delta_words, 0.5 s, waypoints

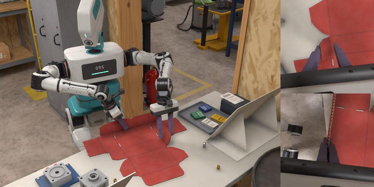R -95 968 1384, 38 90 19, 40 3 -92, 3. L 111 942 1280, 7 99 -15, -91 0 -41, 44. Base. Camera 1812, -1 49 87, 100 2 0

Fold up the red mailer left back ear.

R right 1 down 10 ccw 1 tipleft 1 open 1 L down 2 tipleft 1 close 8 B500500500
